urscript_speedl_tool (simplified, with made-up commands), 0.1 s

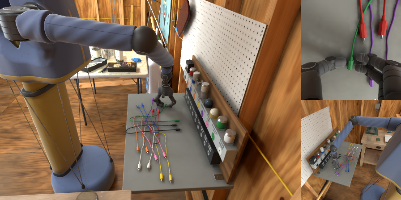R 117 828 1194, 2 100 6, -95 0 33, 22, tips 0 -23 159, 15 21 160, -15 21 160. Base. Camera 837, 1 54 84, 100 -1 0

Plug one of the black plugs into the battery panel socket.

speedl(in_tool([-0.006, -0.004, -0.054, 0.00, 0.00, 0.00]), a=5)
rq_move(220)
set_thumb([0.000, 0.000, 0.000])
set_index([0.000, -0.009, -0.003])
set_middle([0.000, -0.010, 0.002])
set_base([0.000, 0.000, 0.00])
